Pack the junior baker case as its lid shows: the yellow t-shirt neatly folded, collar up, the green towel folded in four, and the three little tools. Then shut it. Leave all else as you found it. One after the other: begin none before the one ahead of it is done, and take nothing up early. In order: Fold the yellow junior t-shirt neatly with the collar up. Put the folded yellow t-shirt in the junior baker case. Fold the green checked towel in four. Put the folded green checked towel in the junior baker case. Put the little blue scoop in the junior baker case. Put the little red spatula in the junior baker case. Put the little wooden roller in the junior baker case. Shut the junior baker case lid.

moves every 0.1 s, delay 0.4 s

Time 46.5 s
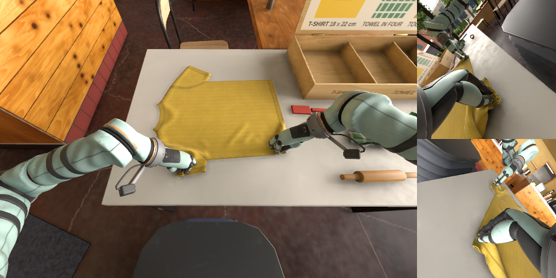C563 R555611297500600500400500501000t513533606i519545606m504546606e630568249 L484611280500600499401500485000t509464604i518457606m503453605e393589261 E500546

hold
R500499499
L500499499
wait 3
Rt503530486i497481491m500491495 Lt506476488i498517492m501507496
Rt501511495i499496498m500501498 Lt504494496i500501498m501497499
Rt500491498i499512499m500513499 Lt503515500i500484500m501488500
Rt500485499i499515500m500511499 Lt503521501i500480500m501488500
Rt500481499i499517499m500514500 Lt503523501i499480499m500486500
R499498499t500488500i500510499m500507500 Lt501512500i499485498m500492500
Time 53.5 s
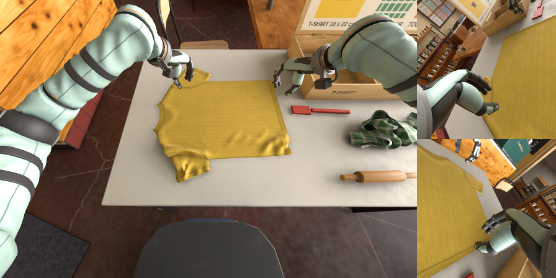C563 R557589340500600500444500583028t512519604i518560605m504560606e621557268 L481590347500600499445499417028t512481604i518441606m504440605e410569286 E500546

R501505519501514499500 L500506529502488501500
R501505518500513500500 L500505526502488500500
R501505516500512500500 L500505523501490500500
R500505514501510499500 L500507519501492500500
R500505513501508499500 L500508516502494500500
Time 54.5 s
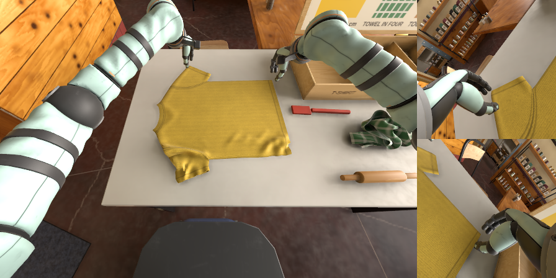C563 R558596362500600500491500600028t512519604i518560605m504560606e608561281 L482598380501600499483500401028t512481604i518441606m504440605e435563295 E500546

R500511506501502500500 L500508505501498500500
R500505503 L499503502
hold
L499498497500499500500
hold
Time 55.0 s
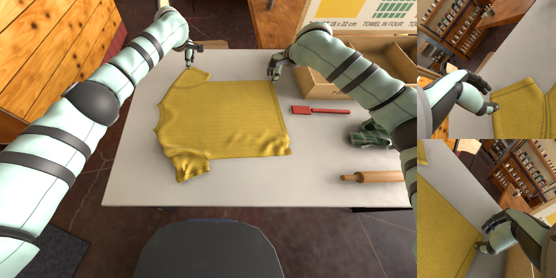C563 R558604367500600500496500600028t512519604i518560605m504560606e604565283 L482604386500600500489500401028t512481604i518441606m504440605e444561296 E500546

hold
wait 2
L499497496
L498497495
hold
R498498499
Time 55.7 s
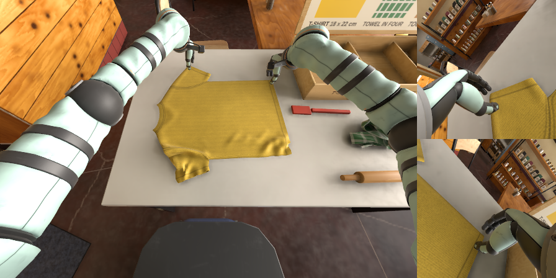C563 R558605368500600501497499600028t512519604i518560605m504560606e603566283 L482605387500600500490500401028t512481604i518441606m504440605e447561296 E500546

hold
hold
R500499498 L500499497
R500501498 L500501497
R500503499 L499504497
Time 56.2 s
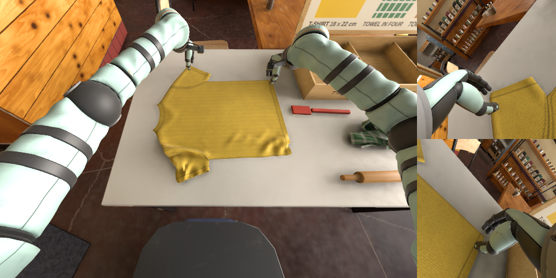C563 R558605368500600501497499600028t512519604i518560605m504560606e603566283 L481605386500600500490500401028t512481604i518441606m504440605e445561296 E500546

R500506499500500499500 L499506496
R500507499 L499506496
R500507499 L499506497
R500506498 L499506497
R500504498499500500500 L499504496
R499502499 L499501496
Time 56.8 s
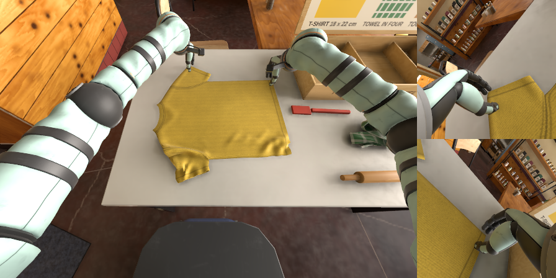C563 R558607368500600500497500600028t512519604i518560605m504560606e603567283 L482607386500600500490500401028t512481604i518441606m504440605e446562296 E500546

L499500497
hold
L499499498500501500500
hold
hold
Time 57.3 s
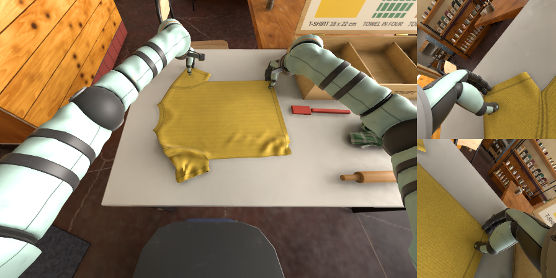C563 R558611368500600499497501600028t512519604i518560605m504560606e602568283 L482611386500600500490500401028t513481604i518441606m504440605e446564295 E500546

hold
R499499498 L499499497
R499500498 Li500499499
R500501499 L499500497
hold
R500501499 L499500497i500499500
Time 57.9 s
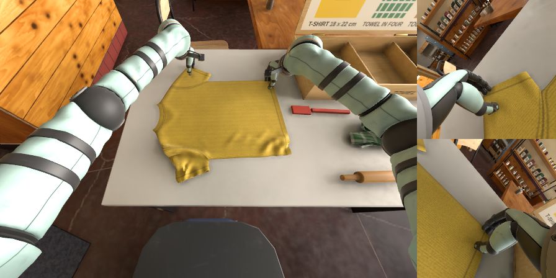C563 R558611368500600500497500600028t512519604i518560605m504560606e602568283 L482611386500600500489500401028t513481604i518441605m504440605e446564296 E500546

L499501498
Lt500499500i500498501
Lt500495499i500501500m500501500
R499502499m499500500 Lt501491499i500504500m500502500
Lm500503500
R500501499t501500501 Lt500495499
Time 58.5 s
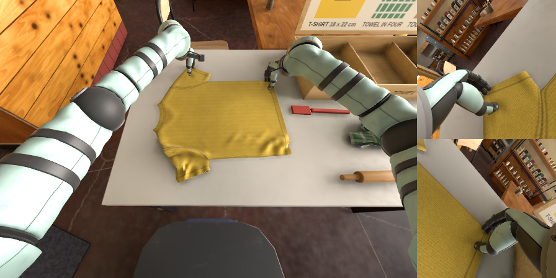C563 R558611368500600500497500600028t512519604i518559605m504559605e602569283 L482611386500600500489500401028t513481604i518440605m504440605e446564296 E500546

Rm500501500 Lt500499500m500502500
Lt500501500
Lt500502500
Rt501499500 Li500499500
Lt500502501
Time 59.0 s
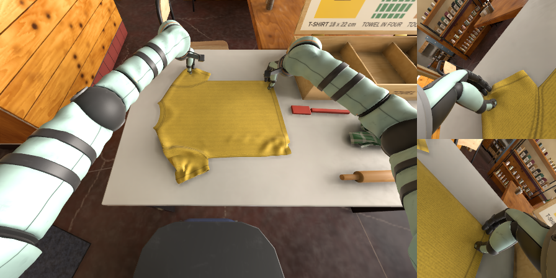C563 R558611368500600500497500600028t512519605i518559605m503559605e602569284 L482611386500600500489500401017t513473603i518443605m504443605e446564296 E500546

Rt501502500 Lt500502501
Rt500506500i500495500m500495500 Lt500495499i500504500m500502500
Lt501485495i500510498m500505499
Rt500506500i500495500m500495500 Lt502476490i499516495m500509497
Rt500506499i500495500m500495500 L500501498t502478490i499515495m500508497
Rt500506499i500495500m500495500 Lt502485493m500507498
Rt500506500i500495500m500495500 L499500498t502485493i500512496
Ri500494500m500495500 L499501498t502484492i500513495m500505499
Rt500505500i500494500m500495500 Lt502483492i500514495m500505499
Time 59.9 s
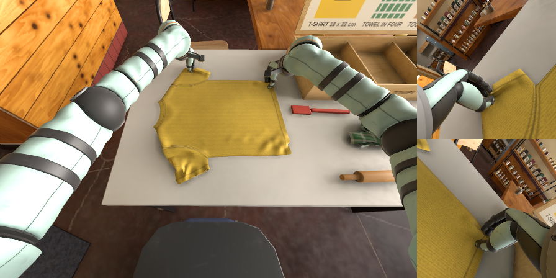C563 R558611368500600499497501600019t512523605i518555605m503555605e602569284 L482611386500600500489500401001t514463600i517451603m504449603e446564296 E500546

Rt501506500i500494500m500495500 Li499514494m500505498
Rt501507499i500494499m500495500 Lt502482491i499515494m500505498
Rt501507500i500494499m500495500 Lm500505498
Rt500504499i500494498m500494499 L499501498
Rt500503499i500494498m500493499 Lt502481490i497516493
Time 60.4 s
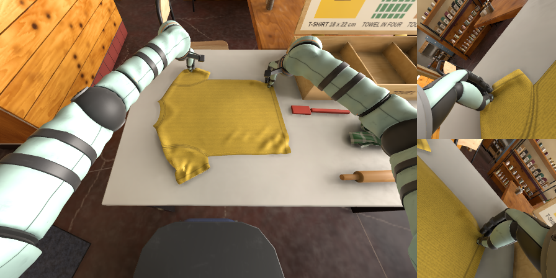C563 R558611368500600500497500600006t512529605i517547606m503548605e602569284 L482612386500600500489500401000t514462601i518451604m504454603e447564296 E500546

Rt501512496i499494498m501496498 Lm501504498
R500502499t502524491i498488495m501494496
R500501499t504534484i498481491m501491494
Rt505536482i499479489m501489493 Lm500504499
Rm502490494
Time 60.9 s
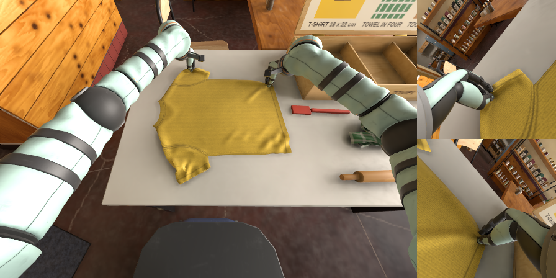C563 R558611368500600500497500600000t512530606i518543606m503543606e602569284 L482611386500600500489500401000t514462601i518451604m503456602e447564296 E500546

R500502499
Li503516493
R499501499m500490494
Lt502481490i502517493
hold
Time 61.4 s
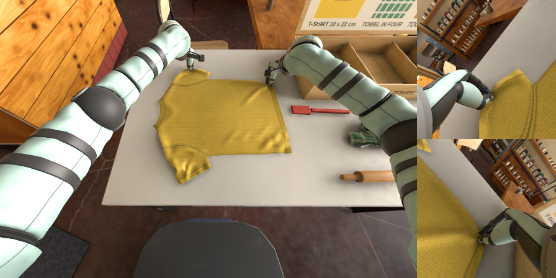C563 R558611368500600500497500600000t512532606i517543606m503542605e602568284 L482611386500600500489500401000t514461601i514452604m503457602e446564296 E500546

R499502499 Lm501503498
Lt501481490
Lm500504498
hold
L500501498t501480489
hold
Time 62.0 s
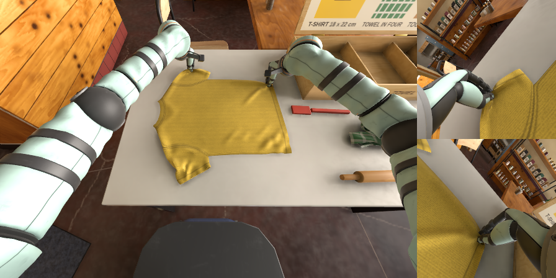C563 R558611368500600500497500600000t513532606i518543606m505543605e602569284 L482611386500600500489500401000t516461601i518452604m504458602e446564296 E500546

Li499518492
hold
R500501499501500500500 L500500497
L499498496501499500500
R499500498501500500500 L499496496
R499499498 L499494496501500500500
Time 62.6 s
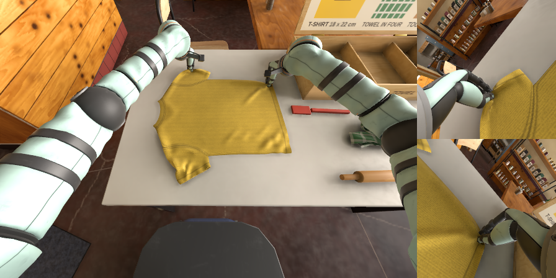C563 R558611368500600500497500600000t513532606i518543606m505543605e602569284 L482611386500600500489500401000t515461602i517452604m503459602e447564296 E500546

R500498498502500500500 L499493496
L499493495501500499500
R500497497502500500500 L499492495502499499500
R499496497502500500500 L499492495
R499496497502500500500 L500492494501500500500
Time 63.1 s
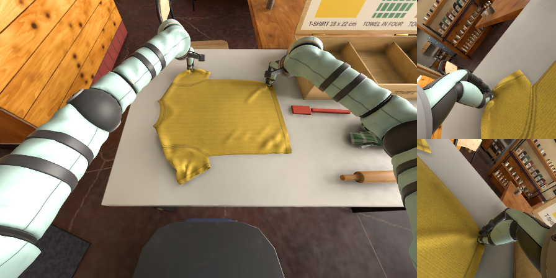C563 R558611367500600501497499600000t513532606i518543606m505543605e603569282 L482610385500600502490502401000t515460602i516452605m503459602e444565295 E500546

R500496497503500500500 L500491493502500500500
R500496497503500500500 L499490492
R499495497503500500500 L499490492502499500500
R499495496503500500500 L499490492502499500500
R499496496503500500500 L499490491502499500500m501503499
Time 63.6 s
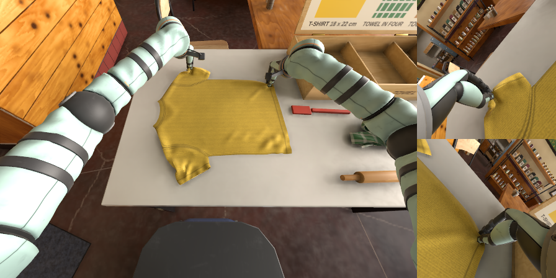C563 R558610366500600505497495600000t513532606i518543606m505543605e604569281 L482606383500600504490504401000t515460602i516452604m503459602e440566295 E500546

R500496496503500500500 L499489490502499499500
R499496495504500500500 L499489489502500499500t501481489i501519492
R499496495504500500500 L500489488503500500500
R499496495504500500500 L500489487503499500500
R500497494505500500500 L499489486504498499500t501480489m500503498
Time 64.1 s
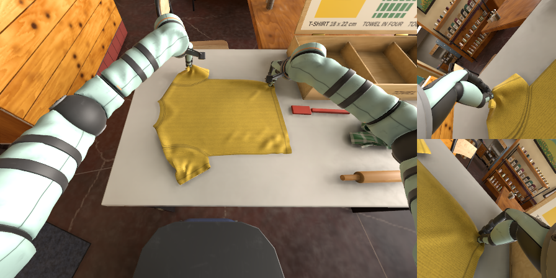C563 R558608365500599511497489599000t513532606i518543606m505543605e606569279 L482601379500600509492509401000t515459601i516452605m504460602e434568294 E500546

R500497494506500499500 L499488484504498499500
R500496494506500499500 L499488482504498500500
R499497493506500500500 L500487480505498500500
R499497492506500500500 L500488479505498500500
R500497492506500500500 L500489479504498499500e490503497
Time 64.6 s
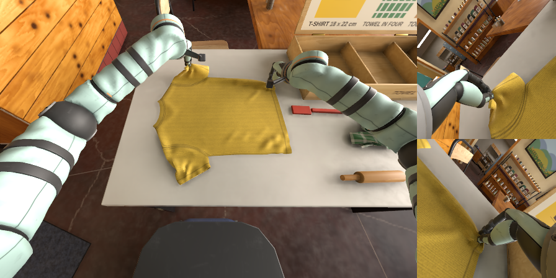C563 R558607363500598520497480598000t513532606i518543606m505543605e609571276 L482596373501599516494516401000t515460602i516452605m504460602e428570292 E500546

R500498493506500500500 L500491479504499499500i500519491m500504499
R499498494505500500500 L499493479504499500500
R499498494505500500500 L500495480504498500500t501480488
R499499494505500500500 L499498481504497500500t500479488m500503498
R500499495505500500500 L500500483504498499500t502481489
